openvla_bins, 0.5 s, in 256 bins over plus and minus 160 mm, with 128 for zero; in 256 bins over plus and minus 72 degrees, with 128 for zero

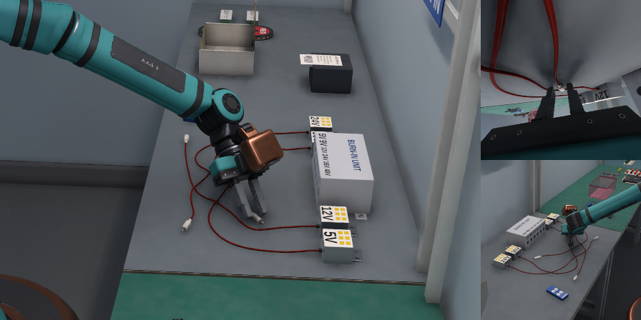R 29 104 1632, 34 91 -24, 87 -20 45, 23. Camera 1684, 3 -88 -48

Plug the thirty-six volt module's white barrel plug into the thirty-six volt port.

128 128 128 128 128 128 1
